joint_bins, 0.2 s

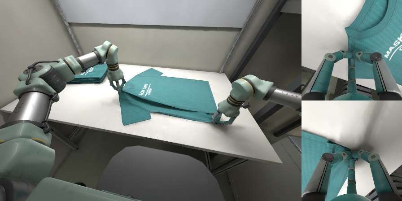R joints 95 52 -102 101 -118 97 31, 497 -296 14, 0 0 -100, -98 21 0, 2, tips 0 -10 143, 8 4 143, -8 4 143. L joints 93 42 -88 75 -128 117 -36, 580 316 80, -1 1 -100, 87 -50 -1, 1, tips 0 10 143, 6 -4 142, -7 -4 143. Torso joints 253. Base. Camera 107 16 492, 70 14 -70, 19 -98 0

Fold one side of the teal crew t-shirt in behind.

135 129 129 129 129 134 125 43 128 128 128 128 128 128 128 128 128 129 132 130 136 127 127 133 42 128 128 128 128 128 128 128 128 128 128 128 128 128
